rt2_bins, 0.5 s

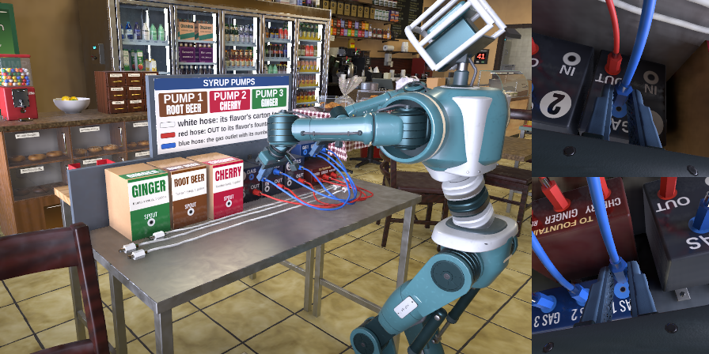R 664 -139 946, 58 -1 -82, 1 100 0, 16. L 616 200 911, 57 -1 -82, 0 100 -2, 16. Base. Camera -480 1197 1326, 71 -65 -27, -68 -74 2

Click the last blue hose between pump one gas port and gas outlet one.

0 132 126 126 129 129 131 254 132 128 125 128 128 127 254 128 128 128
